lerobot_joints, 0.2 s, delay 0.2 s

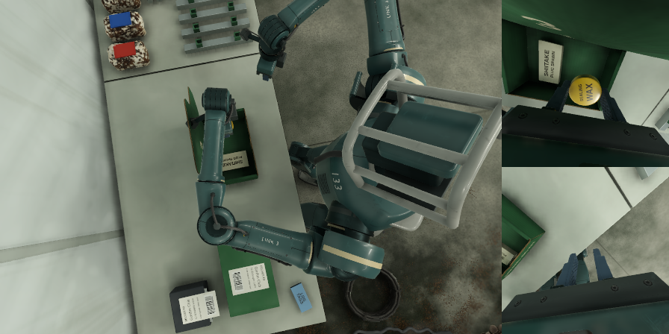R joints 126 58 -121 121 -74 81 -123, 380 -245 962, 0 0 -100, -1 -100 0, 30. L joints 98 7 -93 82 -82 89 -75, 457 -36 946, 0 0 -100, 50 -87 0, 55. Torso joints 336. Base. Camera 294 186 1822, 4 -14 -99, -95 -32 0
{"right_j1.pos": 126.4, "right_j2.pos": 58.2, "right_j3.pos": -121.0, "right_j4.pos": 121.1, "right_j5.pos": -73.8, "right_j6.pos": 81.4, "right_j7.pos": -123.1, "right_grip.pos": 27, "left_j1.pos": 98.3, "left_j2.pos": 7.1, "left_j3.pos": -92.9, "left_j4.pos": 81.8, "left_j5.pos": -81.9, "left_j6.pos": 89.5, "left_j7.pos": -75.4, "left_grip.pos": 50, "t1.pos": 336.4, "forward.pos": 0.0, "left.pos": 0.0, "turn_left.pos": 0.0}

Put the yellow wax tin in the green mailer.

{"right_j1.pos": 126.4, "right_j2.pos": 58.2, "right_j3.pos": -121.0, "right_j4.pos": 121.2, "right_j5.pos": -73.8, "right_j6.pos": 81.4, "right_j7.pos": -123.1, "right_grip.pos": 27, "left_j1.pos": 92.9, "left_j2.pos": 8.0, "left_j3.pos": -96.7, "left_j4.pos": 84.1, "left_j5.pos": -86.7, "left_j6.pos": 84.2, "left_j7.pos": -74.2, "left_grip.pos": 47, "t1.pos": 336.4, "forward.pos": 0.1, "left.pos": 0.1, "turn_left.pos": 0.0}
